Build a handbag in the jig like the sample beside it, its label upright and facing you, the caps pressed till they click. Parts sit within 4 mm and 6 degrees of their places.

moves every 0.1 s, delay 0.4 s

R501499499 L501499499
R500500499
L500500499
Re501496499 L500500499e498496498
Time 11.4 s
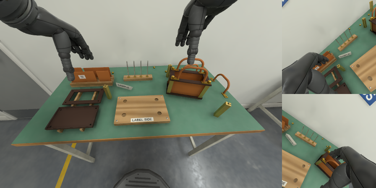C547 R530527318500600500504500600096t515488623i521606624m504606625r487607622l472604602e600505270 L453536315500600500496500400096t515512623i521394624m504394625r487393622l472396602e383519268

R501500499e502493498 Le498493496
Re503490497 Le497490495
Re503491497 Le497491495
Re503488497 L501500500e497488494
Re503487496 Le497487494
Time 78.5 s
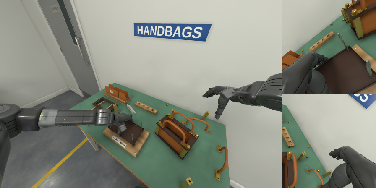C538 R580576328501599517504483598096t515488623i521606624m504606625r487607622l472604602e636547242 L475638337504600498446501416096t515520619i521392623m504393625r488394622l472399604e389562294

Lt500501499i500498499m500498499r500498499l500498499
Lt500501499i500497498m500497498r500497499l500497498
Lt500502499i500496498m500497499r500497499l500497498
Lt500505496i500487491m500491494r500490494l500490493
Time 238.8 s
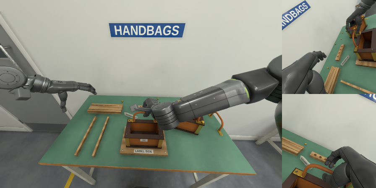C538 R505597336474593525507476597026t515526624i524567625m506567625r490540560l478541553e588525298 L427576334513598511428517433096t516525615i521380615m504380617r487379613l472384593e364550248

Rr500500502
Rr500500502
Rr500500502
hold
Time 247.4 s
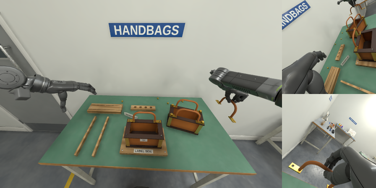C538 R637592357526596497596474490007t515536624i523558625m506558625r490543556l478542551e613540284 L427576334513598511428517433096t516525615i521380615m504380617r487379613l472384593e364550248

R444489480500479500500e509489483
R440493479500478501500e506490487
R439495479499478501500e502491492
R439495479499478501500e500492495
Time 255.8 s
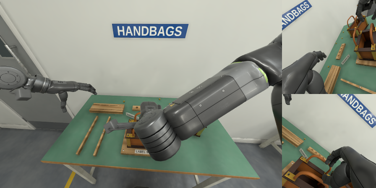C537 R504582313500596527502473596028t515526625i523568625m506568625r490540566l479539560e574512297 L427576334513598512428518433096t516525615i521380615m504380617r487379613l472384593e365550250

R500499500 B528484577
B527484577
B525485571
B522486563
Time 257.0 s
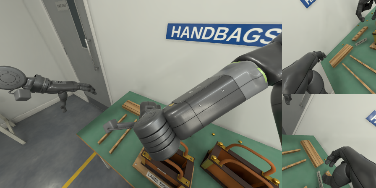C538 R503582313500596527502473596028t515526625i523568625m506568625r490540566l479539560e573512295 L427576334513598511428517433096t516525615i521380615m504380617r487379613l472384593e364550248

hold
hold
hold
R501500501
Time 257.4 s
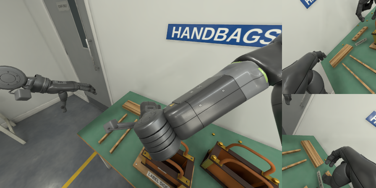C537 R504582313500596527502473596028t515526625i523568625m506568625r490540566l479539560e574512296 L427576334513598512428518433096t516525615i521380615m504380617r487379613l472384593e364550249

R504505508499500500500
R508512519498500500500
R513521532497500500500
R517527541496500500500e523524506
R519531547496500500500e522525505
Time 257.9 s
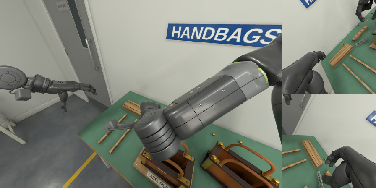C537 R504582313500596527502473596028t515526625i523568625m506568625r490540566l479539560e574512296 L427576334513598512428517433096t516525615i521380615m504380617r487379613l472384593e364550249

R519532550496500500500e519525505
R518532550496500500500e516525505
R519532551495501501500e513525505
R519532550495501501500e510524505
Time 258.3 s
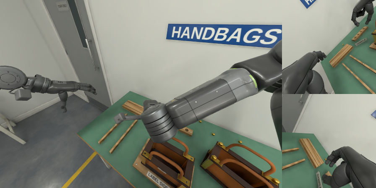C537 R508591326500597523502477597028t515526625i523568625m506568625r490540566l479539560e582521298 L427576334513598512428517433096t516525615i521380615m504380617r487379613l472384593e364550249

R520532551496500501500e505525506
R519532550496500500500e501524507
R519533550496500500500e496523508
R518532550496500500500
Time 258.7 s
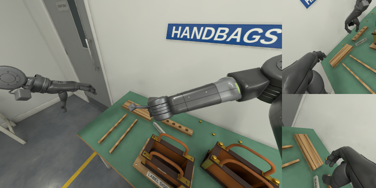C538 R515604345500599516503484599028t515525625i523568625m506568625r490540566l479539560e587530300 L427576334513598511428517433096t516525615i521380615m504380617r487379613l472384593e364549248

R517532549496500500500
R518532550496501501500
R518532549496501501500e480530511
R517530547496500501500e476528510
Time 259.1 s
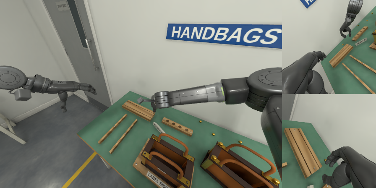C538 R522616364500600510503490599028t515525625i523568625m506568625r490540566l479539560e586539303 L427576334513598512428517433096t516525615i521380615m504380617r487379613l472384593e364550248

R514525541497500500500
R510518530498500500500
R506511519
R502504509500500501500
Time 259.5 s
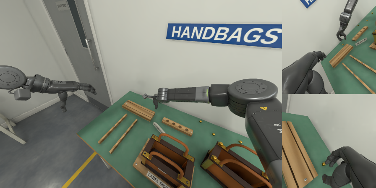C538 R529629383500600503503497600028t515526625i523568625m506568625r490540566l479539560e580550307 L427576334513598512428517433096t516525615i521380615m504380617r487379613l472384593e364549248

R501501503
hold
hold
hold
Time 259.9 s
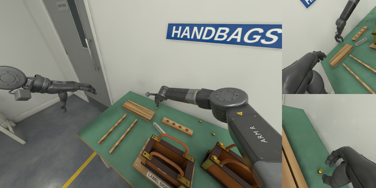C538 R533636393500600500503500600028t515525625i523568625m506568625r490540566l479539560e574557308 L427576333513598511428517433096t516525615i521380615m504380617r487379613l472384593e364550248

hold
hold
R500498498
hold
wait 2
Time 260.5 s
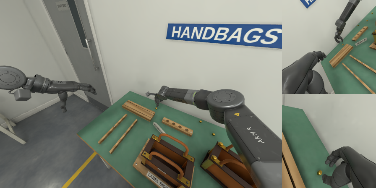C538 R533637394500600500503500600028t515525625i523568625m506568625r490540566l479539560e573558308 L427576334513598511428517433096t516525615i521380615m504380617r487379613l472384593e364550248

R501507499
R501515499
R501521499e496521500
R501520499500500500500
R501520499
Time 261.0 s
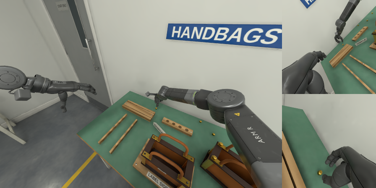C538 R532636394500600500503500600028t515525625i523568625m506568625r490540566l479539560e573558308 L427576334513598511428517433096t516525615i521380615m504380617r487379613l472384593e364550248

R501516499
R501510499
R501503499
hold
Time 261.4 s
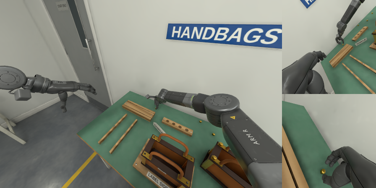C538 R533644394500600500503500600028t515525625i523568625m506568625r490540566l479539560e572565308 L427576334513598511428517433096t516525615i521380615m504380617r487379613l472384593e364550248

Rt500504500i500498500m500498500
Rt500506500i500495500m500496500
Rm500496500
Rt501506500i500495500m500496500
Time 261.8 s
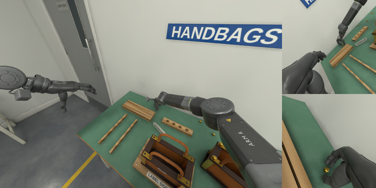C538 R533648394500600500503500600028t515525625i523568625m506568625r490540566l479539560e571567308 L427576334513598511428517433096t516525615i521380615m504380617r487379613l472384593e364550248

Rt501506500i500495500m500496500
Rt500506499i500495500m500496500
Rt500507499i500495500m500495500
Rt500504500i500495500m500495500
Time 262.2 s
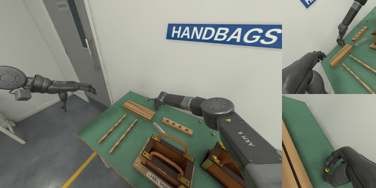C538 R532648394500600500503500600019t515530625i523563625m506564625r490540566l479539560e571567308 L427576334513598511428517433096t516525615i521380615m504380617r487379613l472384593e364550248

Rt500501500i500500499m500495500
Rt501505498i500498499m500499499
Rt501509497i499496498m500498498r500500497l500500498
Rl501500497
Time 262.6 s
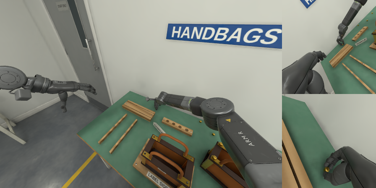C538 R532648394500600500503500600010t515534625i524558626m506559626r490540566l479539560e571567308 L427576334513598511428517433096t516525615i521380615m504380617r487379613l472384593e364550248

Ri499495499r500500497
Rr500500497l501500497
Rr500500497
Rr500500497l500500498
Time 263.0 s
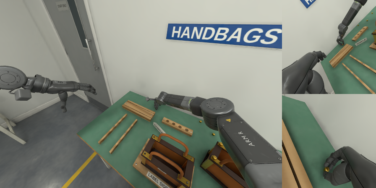C538 R532648394500600500503500600009t515534624i524558625m506558625r490540564l479539558e571567308 L427576334513598511428517433096t516525615i521380615m504380617r487379613l472384593e364550248

hold
Rr500501498l500501498
R501493499
R501480499
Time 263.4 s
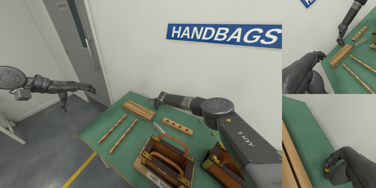C538 R532648394500600500503500600009t515534624i524558626m506558625r490540560l479539555e571567308 L427576334513598511428517433096t516525615i521380615m504380617r487379613l472384593e364550248

R500465494r499501499l500501499
R497455485500499500500
R494456470500497500500e527461494
R492463456500496500500
R491472446499495500500
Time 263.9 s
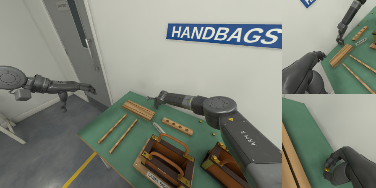C538 R533644393500600500503500600009t515535624i524558626m506558625r490541559l479540553e572566308 L427576334513598511428517433096t516525615i521380615m504380617r487379613l472384593e364550248

R489478443499495500500
R489479443499494500500e523479488
R488480443499494500500e520479488
R489480443499495500500e517481488
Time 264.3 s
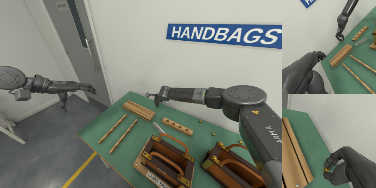C538 R530629382500600501500499600009t515535624i524558626m506558625r490542558l479541552e582553306 L427576334513598511428517433096t516525615i521380615m504380617r487379613l472384593e364550248

R489480442499495500500e514483489
R489479442500495500500e511483490
R489480442499494500500e508484491
R488479442499495500500e505485493
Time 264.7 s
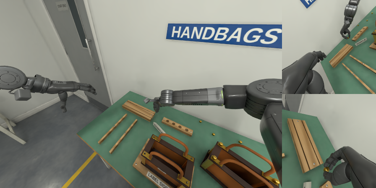C538 R526621360500600500492500600009t515535624i524558626m506558625r490542558l479541552e592544301 L427576334513598511428517433096t516525615i521380615m504380617r487379613l472384593e364549248

R489480442499495500500e502486494
R489480442499494500500e499486495
R489483444499494500500e498485497
R490490453499495500500
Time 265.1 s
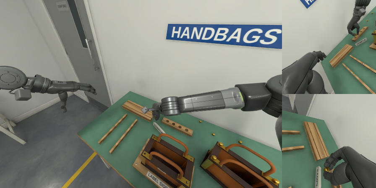C537 R521614339500600501486500599009t515535624i524558626m506558625r490542558l479541552e597538297 L427576334513598512428518433096t516525615i521380615m504380617r487379613l472384593e364550249

R494503468
R497509483
hold
hold
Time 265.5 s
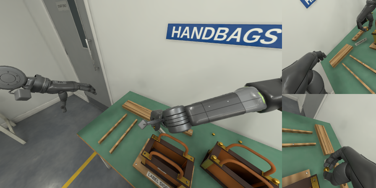C538 R517606318500600500479500598009t515535624i524558626m506558625r490542558l479541552e598532295 L427576334513598511428517433096t516525615i521380615m504380617r487379613l472384593e364550249

R501500500
hold
hold
R501502500
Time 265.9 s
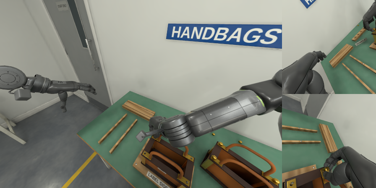C538 R516609312500600500477500597009t515535624i524558626m506558625r490542558l479541552e595533297 L427576334513598511428517433096t516525615i521380615m504380617r487379613l472384593e364550248

R501505500
R502506500
R502506499
R502505499
R501505499
hold
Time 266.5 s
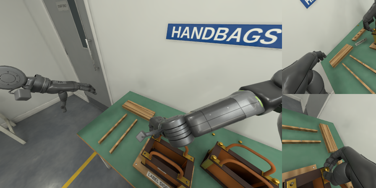C538 R516610312500600500477500597009t515535624i524558626m506558625r490542558l479541552e595534297 L427576334513598512428517433096t516525615i521380615m504380617r487379613l472384593e364550249

hold
hold
Rt501506498m500498499
Rt500502500i500499500m500499500
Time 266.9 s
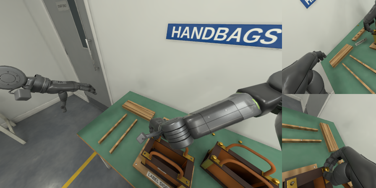C538 R516612312500600500477501597009t515535624i524558626m506558625r490542558l479541552e595535298 L427576334513598512428517433096t516525615i521380615m504380617r487379613l472384593e364550249

Rt500499500i500501500m500501500
Rt500499500i500501500
Rt500498500i500502500m500502500
Rt500498500i500503500m500503500
Rt500495500i500507500m500506500r500500501l500500501
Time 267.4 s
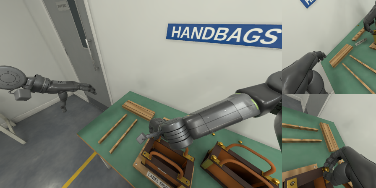C538 R516612312500600500477501597010t515534625i524559626m506559625r490542558l479541552e595536298 L427576334513598511428517433096t516525615i521380615m504380617r487379613l472384593e364550249

Rt500492500i500509500m500508500r500499504
Rr500499504l501497503
Ri500503499r500500504l501497503
Rr500501503l501498503
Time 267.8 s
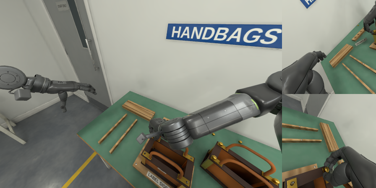C538 R516612312500600500477501597015t514531625i524561626m506562625r490542558l478541552e595536298 L427576334513598511428517433096t516525615i521380615m504380617r487379613l472384593e364550249

Rt501500500r500500502
R501498500r500500502l500500502
R500491503
R499484507r500500502
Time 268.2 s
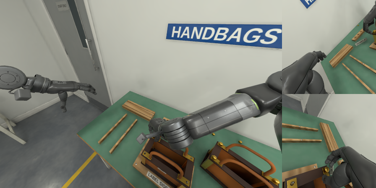C538 R516612312500600500477501597030t514524625i524569625m506569625r490541563l479538556e595536298 L427576334513598511428517433096t516525615i521380615m504380617r487379613l472384593e364550249

R498486514l500501501e499489497
R498494517r500499501e498494499
R498502514
R500507506l500501501
R501509501
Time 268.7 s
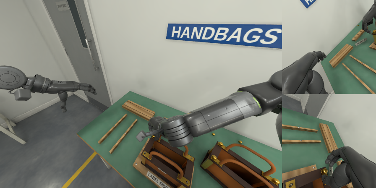C538 R515609313500600500477501597030t515524625i524569625m506569625r490541566l479538558e596533297 L427576334513598511428517433096t516525615i521380615m504380617r487379613l472384593e364550249

R501510499
R502512499
R502515499
Rt500498500
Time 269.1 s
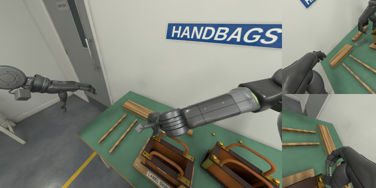C538 R514609318500600499477501597030t515524625i524569625m506569625r490540566l478539559e595533297 L427576334513598511428517433096t516525615i521380615m504380617r487379613l472384593e364550248

R503515500t500497501
Rt500496501
Rt500495502
Rt501495502
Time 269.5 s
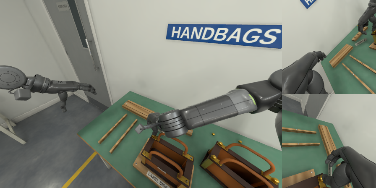C537 R514610318500600500477500597028t515527624i524569625m506569625r490540566l478539560e595534298 L427576334513598512428518433096t516525615i521380615m504380617r487379613l472384593e364550249

R503507500
R503495500t501501501i499498500m500497500r500500498l501500499
R505478501t501503500i499497500m500496499r500500497l501500497e505483492
R508459503t501505499i499497500r500500497e511472483
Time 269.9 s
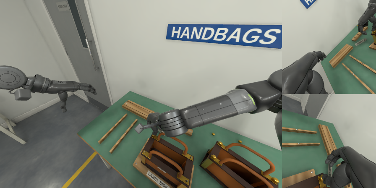C537 R514610319500600499477501597028t514526623i524569625m506569625r490540566l478539560e595534298 L427576334513598512428518433096t516525615i521380615m504380617r487379613l472384593e364550249

R517456506502504500500t500499500i500501500m500502500r500500501l500500501
R528474509501511500500
R540496515500517500500
R548513520500520500500
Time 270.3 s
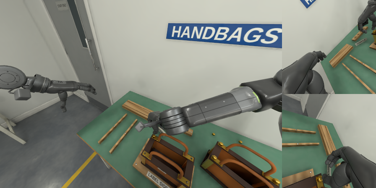C538 R515603318500600499477501597023t516528623i523566625m506565624r490540564l479539557e597529294 L427576334513598511428517433096t516525615i521380615m504380617r487379613l472384593e364550248

R552521522500520500500e525515486
R553523522500520500500e523517486
R553522522500520500500e520515486
R552523521500520500500e518516487
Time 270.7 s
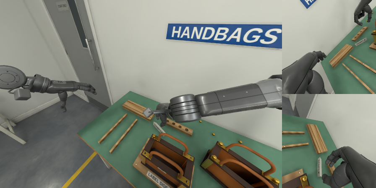C537 R526598323500600500492500600027t515526624i523568625m506568625r490540566l479539559e603527289 L427576334513598512428518433096t516525615i521380615m504380617r487379613l472384593e364550249

R553523522501520500500
R552522522501520499500
R553522522500520499500
R552522521500520500500e510513492
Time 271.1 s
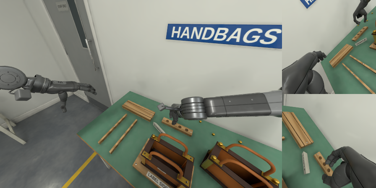C537 R548608332500600499522501598028t515526624i523568625m506568625r490540566l479539559e614535282 L427576334513598511428517433096t516525615i521380615m504380617r487379613l472384593e364550249

R552523521500520500500e508513494
R552522522501520500500e505512497
R552523521500520499500e502512500
R552522521501520500500e501510502
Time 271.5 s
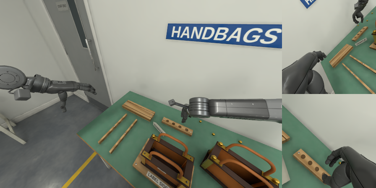C538 R565615340500600499544501590028t515526624i523568625m506568625r490540566l479539559e618539279 L427576334513598512428518433096t516525615i521380615m504380617r487379613l472384593e364550248

R552523521500520500500
R551521522501520500500
R548521521500518499500
R543519518501516499500
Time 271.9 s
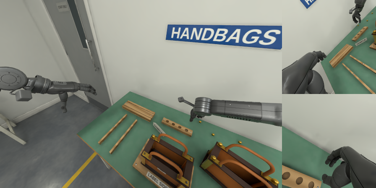C538 R587625349500600499568501573028t515526624i523568625m506568625r490540566l479539559e620545278 L427576334513598511428517433096t516525615i521380615m504380617r487379613l472384593e364550248

R535514515501513499500
R525509509501510500500e494505508
R514504505500506500500
R506501502
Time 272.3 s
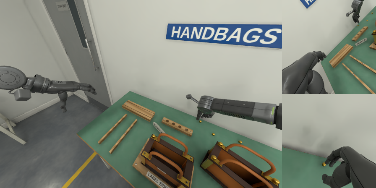C538 R604633356500600499582501557028t515526624i523568625m506568625r490540566l479539559e619549280 L427576334513598512428517433096t516525615i521380615m504380617r487379613l472384593e364550248

hold
hold
hold
hold
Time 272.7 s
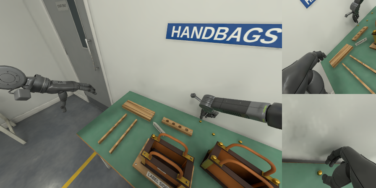C538 R612636360500600500589500546028t515526624i523568625m506568625r490540566l479539559e617552282 L427576334513598511428517433096t516525615i521380615m504380617r487379613l472384593e364550248

hold
R499507498
R499515497
R499521497
R500521499e499518501
R500519499
R501517499
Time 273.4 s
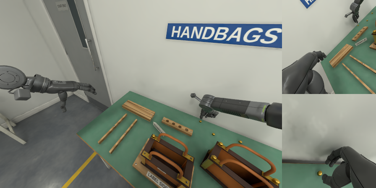C538 R612637360500600500589500546028t515526624i523568625m506568625r490540566l479539559e617552283 L427576334513598511428517433096t516525615i521380615m504380617r487379613l472384593e364550248

R500510499
hold
hold
Rt500501500i500499500m500498500
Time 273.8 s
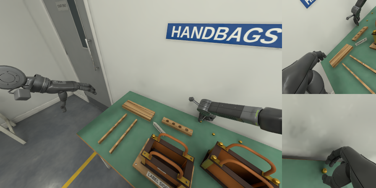C538 R612645359500600499589500546028t515526624i523568625m506568625r490540566l479539559e616558284 L427576334513598511428517433096t516525615i521380615m504380617r487379613l472384593e364550248

Rt500503500i500496500m500496500
Rm500496500
Rt500503500i500496500m500496500
Rt500503500i500496500m500496500
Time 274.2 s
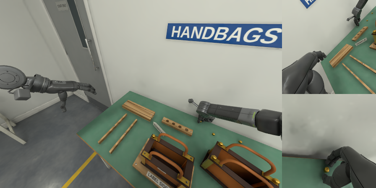C538 R612648360500600500589500546028t515526624i523568625m506568625r490540566l479539559e616559284 L427576334513598511428517433096t516525615i521380615m504380617r487379613l472384593e364550248

Ri500496500m500496500
Rt500503500i500496500m500496500
Rt500503500i500496500m500496500
Rt500503500i500496500m500496500
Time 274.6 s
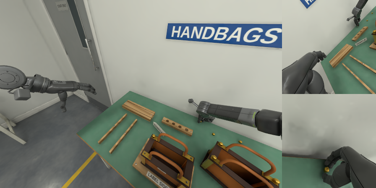C538 R612648359500600500589500546020t515529624i523564625m506563625r490540566l479539559e616559284 L427576334513598511428517433096t516525615i521380615m504380617r487379613l472384593e364550248

Rt500503500i500495500m500495500
Rt499499500i500495500m500498500
Rt500502499i500499499
Rt500508498i499498499m500498499r500501498l500500498
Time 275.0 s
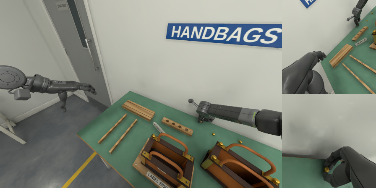C538 R612648359500600500589500546012t516532624i524559625m506558625r490540566l479539559e616559284 L427576334513598511428517433096t516525615i521380615m504380617r487379613l472384593e364550248

Rt501509498r500500497
Rm500497498r500500497l501500497
Ri500497499r500500497
Rr500500497l501501498
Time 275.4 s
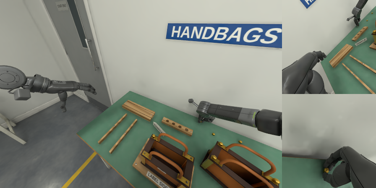C538 R612648359500600500589500546010t515532624i524557625m506556625r490540565l479539559e616559284 L427576334513598511428517433096t516525615i521380615m504380617r487379613l472384593e364550248

Rr500500497l500500498
R500500500
Ri499497499r500501498l500500498
R499492499
